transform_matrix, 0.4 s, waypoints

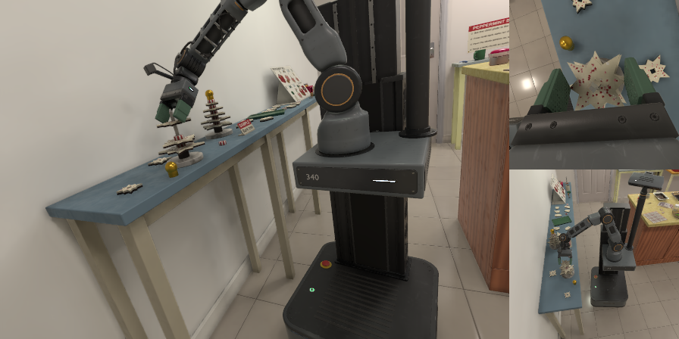R 297 -406 1001, 69 1 -73, 1 -100 0, 73. Base. Camera 752 226 1042, -74 -60 -32, -57 80 -20
matrix: 0.728 0.013 0.685 0.297 0.012 -1.000 0.006 -0.406 0.685 0.004 -0.728 1.001; gripper: 0.073
base: 0.000 0.000 0.000

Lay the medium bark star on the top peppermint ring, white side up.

matrix: 0.729 0.013 0.685 0.297 0.012 -1.000 0.006 -0.405 0.685 0.004 -0.729 0.972
